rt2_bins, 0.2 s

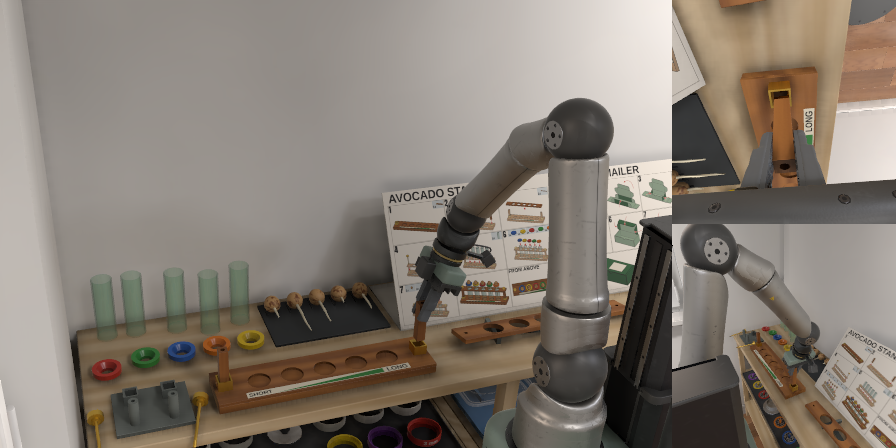R 143 -337 120, 34 0 -94, 0 100 0, 18. Base. Camera 765 865 985, -30 -84 -45, -95 33 3

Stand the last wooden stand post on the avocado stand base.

0 128 127 125 128 128 128 255 128 128 128
